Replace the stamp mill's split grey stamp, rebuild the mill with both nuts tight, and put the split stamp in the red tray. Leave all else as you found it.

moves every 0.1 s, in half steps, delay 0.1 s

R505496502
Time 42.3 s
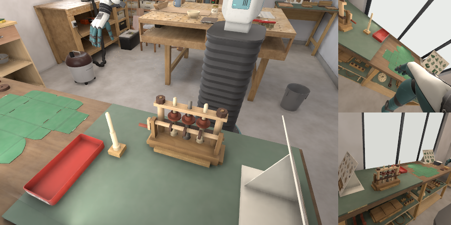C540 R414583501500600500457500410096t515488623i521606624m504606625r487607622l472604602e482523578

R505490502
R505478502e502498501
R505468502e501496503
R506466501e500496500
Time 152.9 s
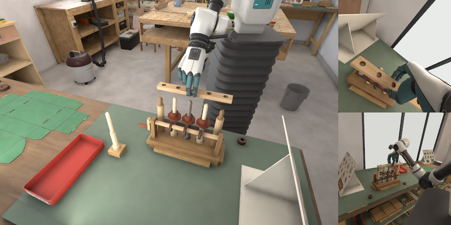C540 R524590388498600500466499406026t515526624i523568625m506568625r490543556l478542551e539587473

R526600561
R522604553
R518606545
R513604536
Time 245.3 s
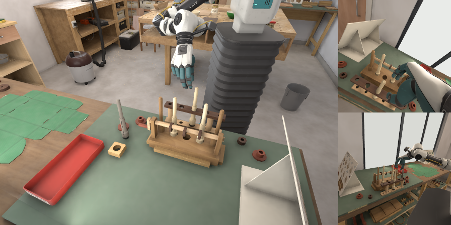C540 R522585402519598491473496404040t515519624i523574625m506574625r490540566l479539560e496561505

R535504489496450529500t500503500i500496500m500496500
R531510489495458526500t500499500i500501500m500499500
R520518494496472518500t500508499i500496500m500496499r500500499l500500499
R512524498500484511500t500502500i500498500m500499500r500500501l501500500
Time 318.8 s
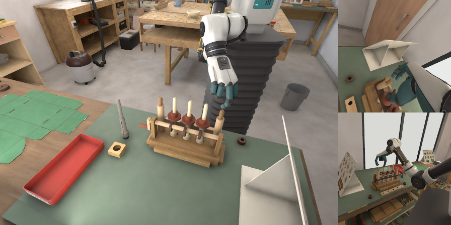C540 R543588376499600498526499403043t515518624i524576625m506577625r490540566l479539560e544585467

R467562590501530498500
R463564580503542499500
R460562566503556499500
R462560551503562499500
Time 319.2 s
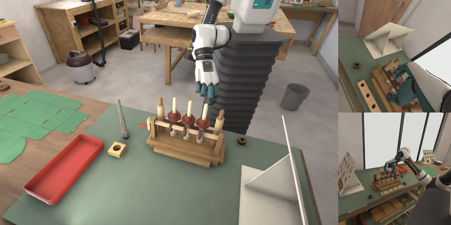C540 R535601393500600499503499400044t515518624i524576625m506577625r490540566l479539560e539592489

R468568538502556501500
R475576528502544501500
R487582516502526501500
R496582505
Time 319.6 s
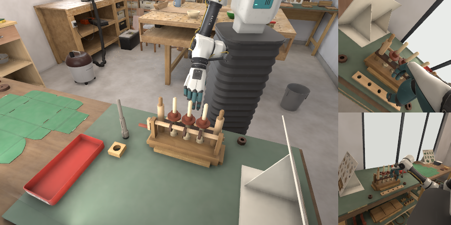C540 R529617401500600500467500406044t515518624i524576625m506577625r490540566l479539560e544595499

R500580500
R502574501
R502560501
R503542499
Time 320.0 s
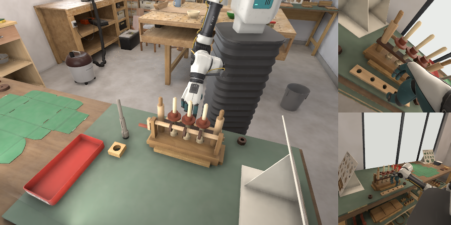C540 R528631401500600501466501406044t515518624i524576625m506577625r490540566l479539560e547597502

R503522499
hold
R502498501
hold
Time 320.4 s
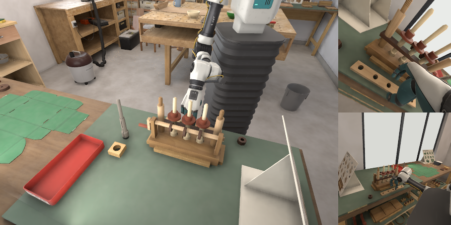C540 R528635401500600501467501406044t515518624i524576625m506577625r490540566l479539560e548597502

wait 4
R501498498
hold
hold
hold
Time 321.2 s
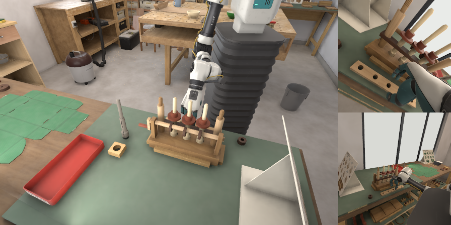C540 R528635401500600500467500406044t515518624i524576625m506577625r490540566l479539560e548597502

R501514498
R502528496498498499500
R502536496
R503532499t500506500i500494500m500494500
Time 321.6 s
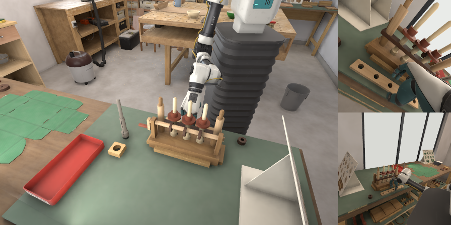C540 R528640400501600500467500405044t515518624i524576625m506577625r490540566l479539560e548597502

R503520499i500489500m500489500
Rt500506500
Rt500505500i500495500m500495500
Rt500501500i499500500m500500499
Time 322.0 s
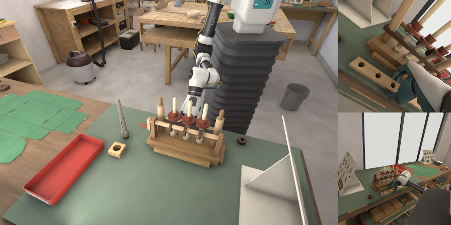C540 R528643400501600500467500405030t515523625i524567626m506568625r490540566l479539560e549597502

Rt501514497i499494499m500495498r500500498l500500499
Rt502527491i498488496m500488495r500500497l500500497
Rt503534487i498483494m500484494l501500497
Rt503531488r500500497
Ri498483495m499484494r500500497l501501497
Rt503529489
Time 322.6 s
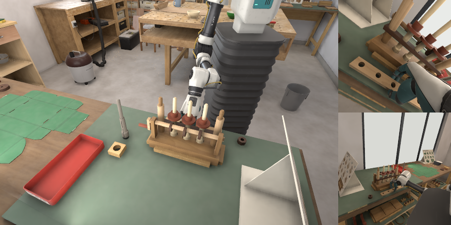C540 R528643400501600500467500405026t515526624i524567625m507567625r490540563l479539557e549597502

Rt503527491i498485496m499485495r500500497
Rt502525492i498486496m499487495r500500497l500500498
Rt502522493i499488496m499489496l500500498
R502488501t501517496i499491498m499491497r500501497l500500498
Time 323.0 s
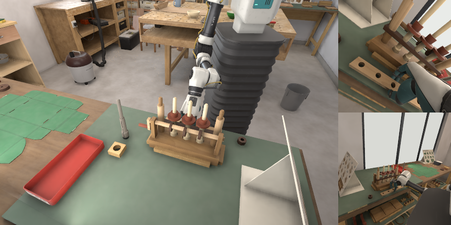C540 R528643400501600500467500405026t515525624i524567625m506567625r490540559l479540554e549597502

R502470501t501514497i499492498m500492498l500501498
R502448501m500493498
R502430501r499501499
R500420500i499493498l500501499
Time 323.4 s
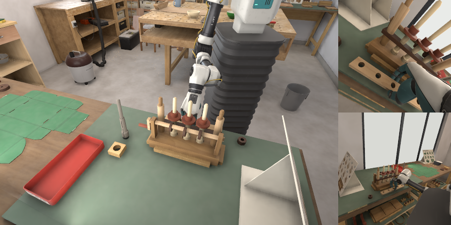C540 R528636400500600500467500405027t515524624i524566626m506567626r491541557l479541551e547597502

R500414500t502516496i499492498r499502499
R503414499
R503414499t502517496m500492497
R501412494t501518496i499491498
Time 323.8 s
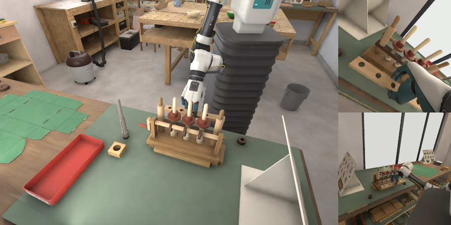C540 R528620400500600499467499405027t515524624i524566626m506567625r490542556l478542551e544595499

R497408486t501519495i499491497r500501500
R491408470m499491497
R484408452t501517495
R481408439
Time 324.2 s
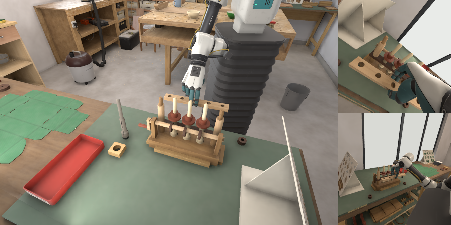C540 R527603396500600499467500405027t515525624i524566625m506567625r490543556l478542551e539592487

R479408434t502519495
R480412437t502521494i499490497m500490496
R482426442t502523493i499489497
R485448450m500489496
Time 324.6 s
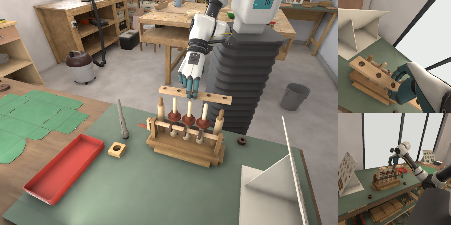C540 R522586383501600500467500405027t515524624i524566625m506566625r490543556l478542551e537583468

R487470459
R490492472497502501500t502523493i498489497
R496510485
R500516496
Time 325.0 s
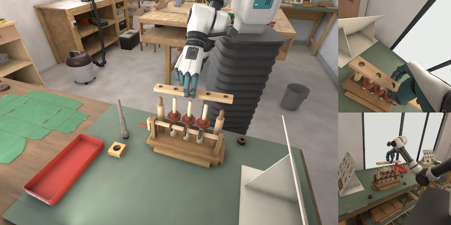C540 R519582375501600499467500406027t515525624i524566625m506566625r490543556l478542551e538580462

R502508501500500500500
Rt502522494
hold
hold
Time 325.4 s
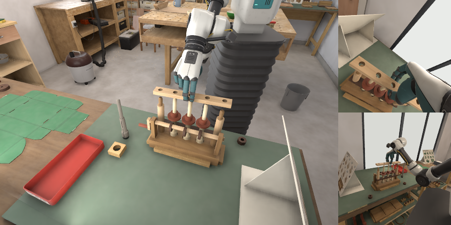C540 R519584375501600500467500406027t515525624i524566625m506566625r490543556l478542551e538580463

Rt502521494i499490497m499490496
Rt502520494
Rm500491496
hold
Rt502521494m500490496
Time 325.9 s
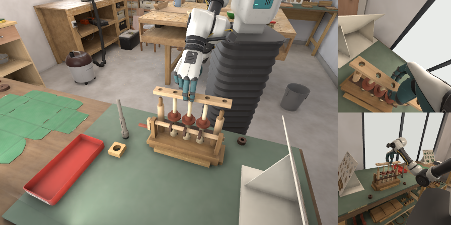C540 R519584375501600500467500406027t515525624i524566625m506566625r490543556l478542551e538580463

Rt502523493i498489497
Rm499489496
hold
hold
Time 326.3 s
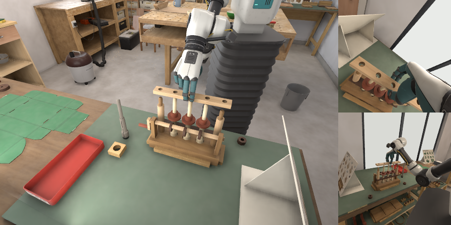C540 R519584375501600500467500406027t515525624i523566625m506566625r490543556l478542551e538580463

R503496503
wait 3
R503502499499498502500
R502508496498498504500
R503514497
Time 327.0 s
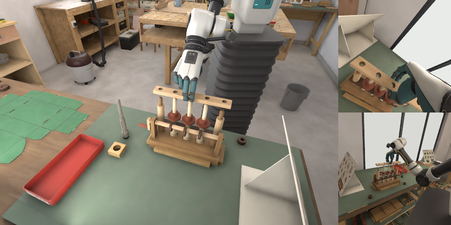C540 R519584375500600499467499405027t515525624i523566625m506566625r490543556l478542551e539581463

R503514499
R504516502
R501516503
R503518503
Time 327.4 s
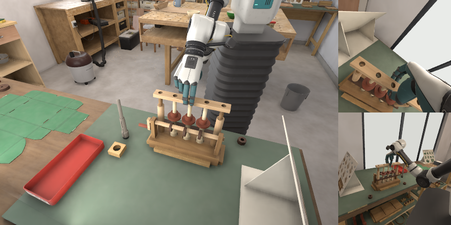C540 R519588374499600499468499405027t515525624i523566625m506566625r490543556l478542551e539582465

R501516503
R504510502
hold
hold
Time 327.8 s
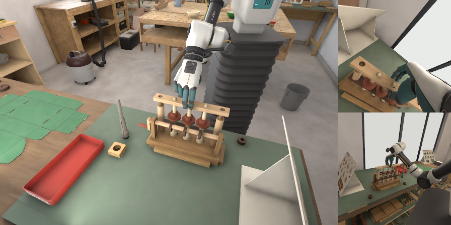C540 R519592374499600499468499405027t515525624i523566625m506566625r490543556l478542551e540583466

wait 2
R501510503
R502522501t501523493
R502526501
R503520503t500517496i500491498m500492497
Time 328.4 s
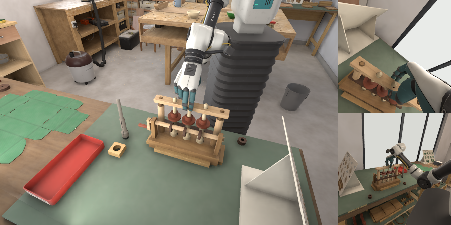C540 R519595374499600499468499405027t515525624i523566625m506566625r490543556l478542551e540584467

R503512503t500506499i500497499m500497499
Rt500499500i500501500m500501500
R502496501t500497500i499503500m500503500
Rt500495500i499505500m500505500
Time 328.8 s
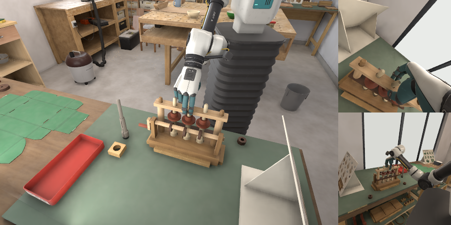C540 R519597374499600499467499405030t515523624i524568625m506568625r490543556l478542551e540585468

Rt500492500i500509500m500509500r500498503l500499504
Rt500495500m500507500r500499503l500499503
Rt500498500i501504500r500498507l501498506
Rr500500504l500499503
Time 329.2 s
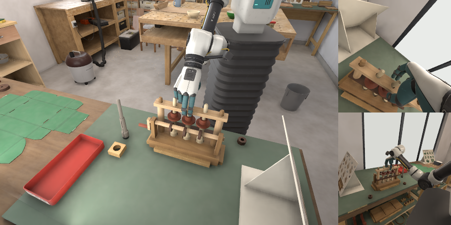C540 R519597374499600499468499405045t515516624i523576625m506576625r490542559l478541554e540585468

Rr500499503
Rr500500502l500500502
Rr500500502
Rr500500502
Rr500500502l501500502
hold
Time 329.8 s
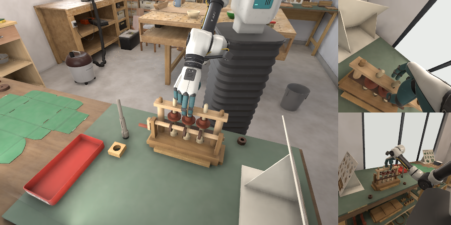C540 R519597374499600499468499405044t515517624i524576625m506576625r490541565l479539559e540585468

Rr500499501
R503486503
R503468503
R501444503
R500424504
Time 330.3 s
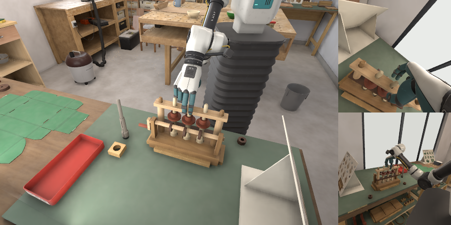C540 R519592374499600499468499405044t515517624i524576625m506576625r490540566l479539559e540583466

R492430527500502500500i500501500m500501500
R479454563500506500500
R463484595502512501500
R455504607501514498500
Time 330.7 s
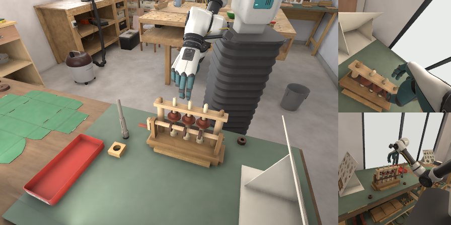C540 R515583384499600499464498407045t515517624i524577625m506577625r490540566l479539559e529582472

R453524604501514498500
R451542592501512498500
R450562574503512499500
R449578552503512499500
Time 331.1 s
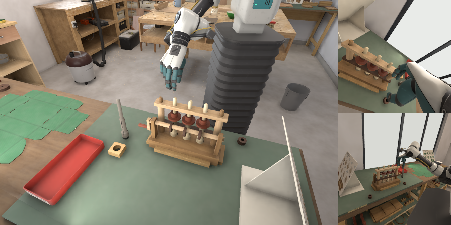C540 R504591403499600499455499411045t515517624i524577625m506577625r490540566l479539559e504571500

R450592530501512498500
R447602516500510500500
R448606508500510500500
R447604505500510500500
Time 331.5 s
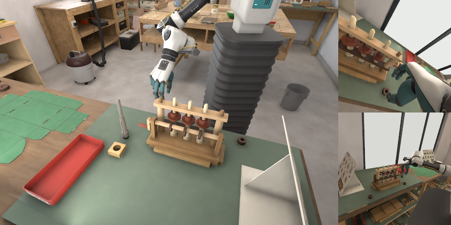C540 R494611408500600500449500414045t515517624i524577625m506577625r490540566l479539559e502570510

R451600507500508500500
R458594506499508502500
R470578504499506502500
R487556501
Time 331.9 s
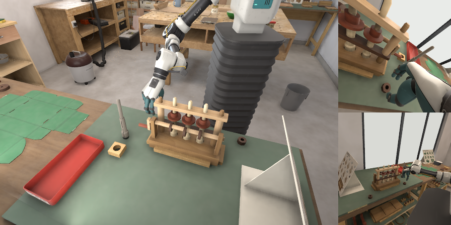C540 R485630409500600500444500417045t515517624i524577625m506577625r490540566l479539559e510578510

R496534500
R502516501
hold
hold
